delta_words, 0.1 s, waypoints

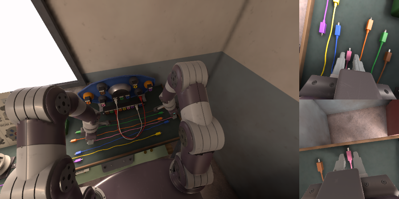R 161 658 443, 32 94 10, 33 -1 -94, 25. L -339 658 271, -32 94 -13, -34 1 94, 25. Base. Camera 686, 0 75 66, 100 0 0

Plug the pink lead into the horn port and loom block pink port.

R down 9 tipaway 0 L down 9 tipaway 0 B500500500
